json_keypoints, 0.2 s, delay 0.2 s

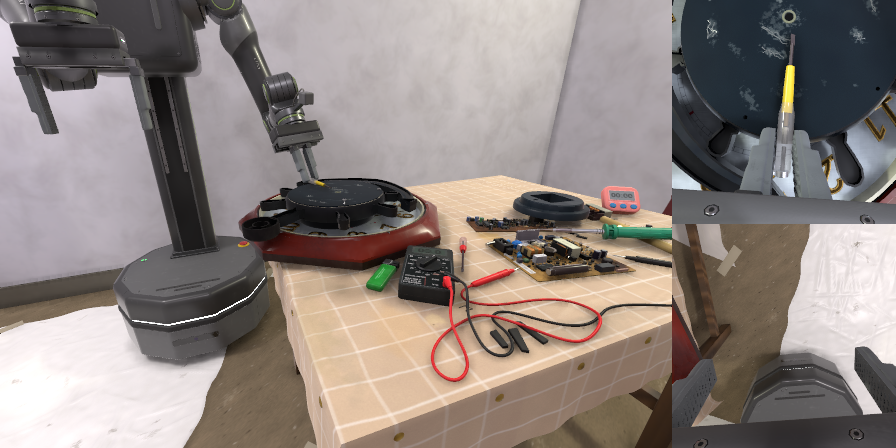R 599 26 782, 0 0 -100, 0 -100 0, 110. L 472 364 645, 41 17 -90, 25 -97 -7, 13. Camera 1150 207 795, -89 28 -36, 32 95 -3
{"right": {"points": [598.9, 25.9, 902.3, 598.7, 90.7, 782.2, 598.7, -39.3, 782.4]}, "left": {"points": [423.7, 343.8, 752.9, 476.6, 348.3, 644.1, 468.2, 380.2, 646.3]}}

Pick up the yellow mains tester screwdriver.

{"right": {"points": [598.8, 26.0, 902.4, 598.4, 90.7, 782.3, 598.4, -39.3, 782.6]}, "left": {"points": [423.6, 343.6, 753.3, 478.6, 341.0, 644.0, 466.4, 387.4, 647.3]}}
